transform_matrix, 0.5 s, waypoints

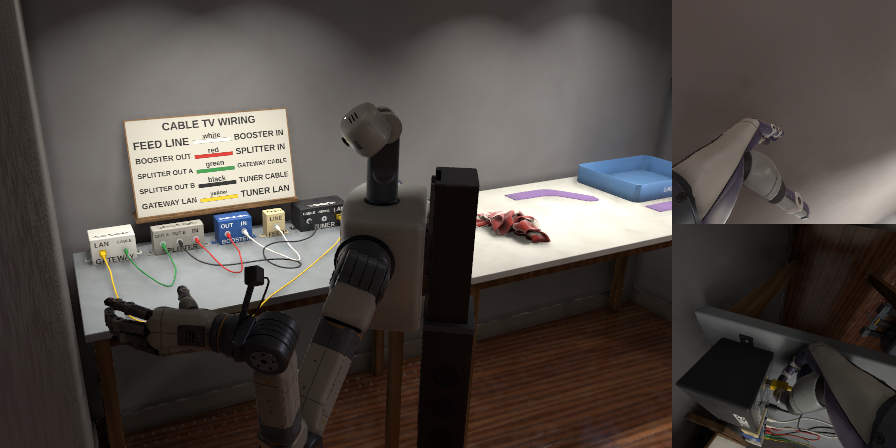R 259 -827 40, 99 10 -1, -1 4 -100, 0, tips 15 38 124, 17 60 125, 7 45 63, -10 43 56, -22 41 51. L 370 502 385, 75 -66 1, -66 -75 -9, 96, tips 15 12 123, 21 -106 124, 4 -106 125, -13 -107 122, -28 -104 102. Base. Camera -66 1326 849, 15 -92 -36, -99 -16 0
right matrix: 0.099 -0.015 0.995 0.259 -0.994 0.042 0.099 -0.827 -0.043 -0.999 -0.011 0.040; gripper: 0.000; thumb: 0.015 0.038 0.124; index: 0.017 0.060 0.125; middle: 0.007 0.045 0.063; ring: -0.010 0.043 0.056; little: -0.022 0.041 0.051
left matrix: -0.071 -0.659 0.749 0.370 -0.063 -0.747 -0.662 0.502 0.995 -0.094 0.012 0.385; gripper: 0.096; thumb: 0.015 0.012 0.123; index: 0.021 -0.106 0.124; middle: 0.004 -0.106 0.125; ring: -0.013 -0.107 0.122; little: -0.028 -0.104 0.102
base: 0.000 0.000 0.000

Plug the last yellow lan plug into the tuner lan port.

right matrix: 0.091 -0.103 0.991 0.266 -0.979 0.171 0.108 -0.833 -0.181 -0.980 -0.086 0.043; thumb: 0.023 0.072 0.107; index: 0.022 0.025 0.107; ring: -0.011 0.044 0.055; little: -0.022 0.042 0.050
left matrix: -0.071 -0.659 0.749 0.370 -0.063 -0.747 -0.662 0.502 0.995 -0.094 0.011 0.385
